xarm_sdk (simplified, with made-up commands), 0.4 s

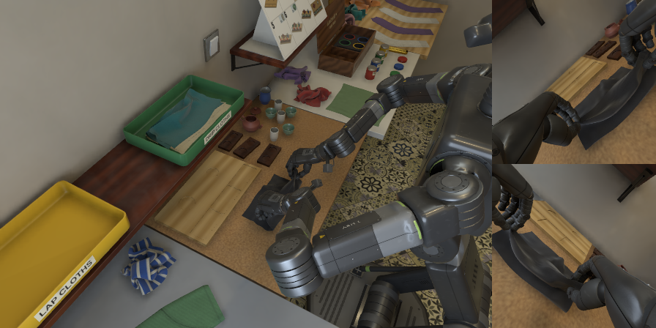R 426 -62 68, 11 5 -99, 98 18 12, 0, tips 16 43 122, 21 57 125, 5 56 124, -12 53 121, -28 55 110. L 431 132 70, 11 -5 -99, -97 20 -12, 0, tips 16 -44 122, 21 -57 125, 4 -54 124, -13 -52 122, -27 -54 109. Base. Camera 142 795 1047, 35 -60 -72, -87 -50 0
right.set_servo_cartesian([425.5, -62.4, 67.9, 173.0, -1.5, 100.5])
right.set_gripper_position(0)
right.move_thumb(16.0, 42.8, 122.3)
right.move_index(20.9, 57.1, 124.7)
right.move_middle(4.5, 56.0, 124.3)
right.move_ring(-12.1, 52.6, 121.4)
right.move_little(-27.5, 54.5, 109.5)
left.set_servo_cartesian([431.4, 132.0, 69.5, -173.2, -1.4, -101.5])
left.set_gripper_position(0)
left.move_thumb(15.8, -43.6, 122.0)
left.move_index(21.1, -56.8, 124.6)
left.move_middle(3.7, -54.2, 124.1)
left.move_ring(-12.8, -51.7, 121.5)
left.move_little(-27.3, -54.0, 109.2)
base.move(0.0, 0.0, 0.0)

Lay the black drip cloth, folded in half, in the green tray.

right.set_servo_cartesian([443.4, -62.7, 59.2, 170.4, -1.5, 100.6])
right.move_thumb(16.7, 52.9, 118.2)
right.move_index(20.2, 49.9, 122.2)
right.move_middle(4.6, 54.0, 123.2)
right.move_ring(-12.1, 53.0, 121.5)
right.move_little(-27.4, 55.0, 109.6)
left.set_servo_cartesian([452.7, 131.9, 63.0, -170.2, -1.7, -101.6])
left.move_thumb(16.9, -53.0, 118.2)
left.move_index(20.9, -49.9, 122.6)
left.move_middle(4.0, -52.9, 123.6)
left.move_ring(-12.8, -51.7, 121.6)
left.move_little(-27.2, -54.4, 109.2)
base.move(0.0, -0.1, 0.0)
